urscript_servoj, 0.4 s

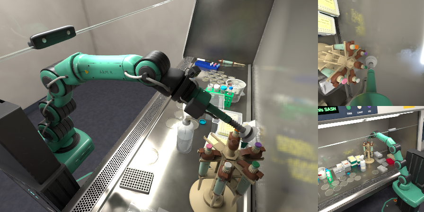R joints 87 31 -11 62 -1 36 91, 95 -718 360, 4 -87 -49, 2 -49 87, 40. Torso joints 528. Camera -228 -636 660, 71 33 -62, 40 -92 -3
servoj([1.5156, 0.5455, -0.1872, 1.0874, -0.0222, 0.6340, 1.5925])
rq_move(0)
set_torso([0.528])

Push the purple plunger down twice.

servoj([1.4954, 0.7327, -0.2014, 0.8642, -0.0127, 0.6757, 1.5816])
